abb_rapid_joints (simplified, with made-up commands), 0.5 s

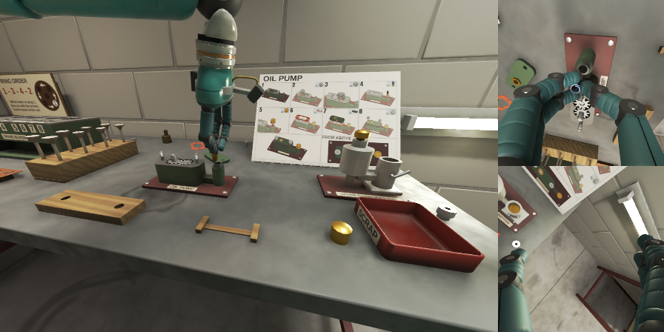R joints 61 97 -11 118 -99 96 -92, 474 -409 1134, 53 -20 -82, 52 -70 50, 126, tips 0 -75 146, 12 74 147, -12 74 147. L joints 97 39 -68 93 -109 97 -121, 538 66 923, 23 13 -96, -95 25 -20, 0, tips 0 7 145, 12 -9 146, -12 -9 146. Torso joints 445. Base. Camera 197 -2 1021, 92 -1 -39, -2 -100 0
T_ROB_R: MoveAbsJ [60.6,96.8,-10.8,118.2,-98.6,96.3,-91.9], v10, fine, tool0;
T_ROB_R: g_MoveTo 126.1;
T_ROB_R: Set_thumb [0.0,-74.9,145.6];
T_ROB_R: Set_index [11.5,73.7,146.7];
T_ROB_R: Set_middle [-11.5,73.7,146.7];
T_ROB_L: MoveAbsJ [96.8,39.1,-67.5,93.3,-108.9,96.8,-120.7], v10, fine, tool0;
T_ROB_L: g_MoveTo 0.0;
T_ROB_L: Set_thumb [0.0,7.3,144.7];
T_ROB_L: Set_index [11.5,-8.9,145.8];
T_ROB_L: Set_middle [-11.5,-9.3,145.7];
Set_torso [445.2];
Set_base [0.0,0.0,0.0];

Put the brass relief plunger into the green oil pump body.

T_ROB_R: MoveAbsJ [60.8,96.6,-11.0,118.1,-98.8,96.5,-92.0], v10, fine, tool0;
T_ROB_R: Set_index [11.5,73.6,146.8];
T_ROB_R: Set_middle [-11.5,73.6,146.8];
T_ROB_L: MoveAbsJ [96.5,38.5,-68.7,93.5,-110.6,96.5,-119.9], v20, fine, tool0;
T_ROB_L: Set_thumb [0.0,4.0,143.3];
T_ROB_L: Set_index [11.5,-6.9,145.2];
T_ROB_L: Set_middle [-11.5,-5.8,144.5];
